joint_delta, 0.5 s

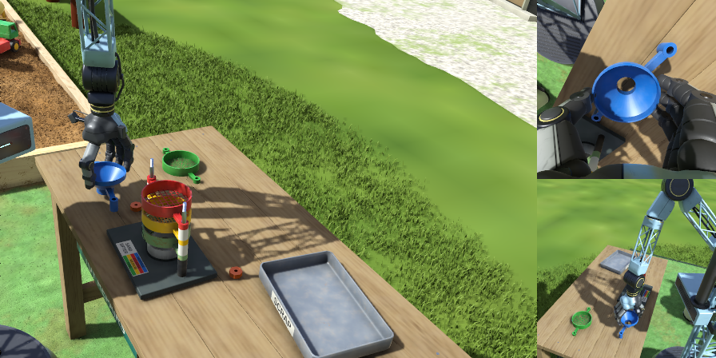R joints -70 43 17 128 -47 16 28, 100 484 847, 0 -1 -100, -20 98 -1, 104, tips 0 -65 176, 30 56 178, 0 63 178, -30 56 178. Torso joints 584. Base. Camera 1096 -392 1652, -41 75 -52, 83 54 12

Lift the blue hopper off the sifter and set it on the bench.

R462523456495480462524485t500521500i500493500m500482500r500491500
